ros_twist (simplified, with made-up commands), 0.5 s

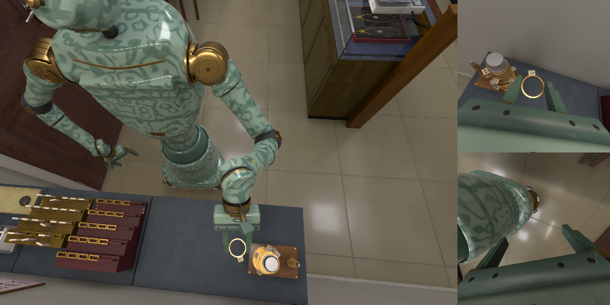R 127 -320 546, -10 23 -97, 48 -84 -25, 110. L 549 339 1044, 72 5 -70, 7 -100 0, 45. Base. Camera 539 338 1650, -40 -6 -92, -6 100 -4

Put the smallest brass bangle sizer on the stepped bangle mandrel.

right_twist: {linear: {x: 0.000, y: 0.000, z: 0.000}, angular: {x: 0.00, y: 0.00, z: 0.00}}
right_gripper: {position: 0.110}
left_twist: {linear: {x: 0.050, y: 0.152, z: 0.039}, angular: {x: 0.00, y: 0.00, z: 0.12}}
left_gripper: {position: 0.039}
cmd_vel: {linear: {x: 0.000, y: 0.000}, angular: {z: 0.000}}
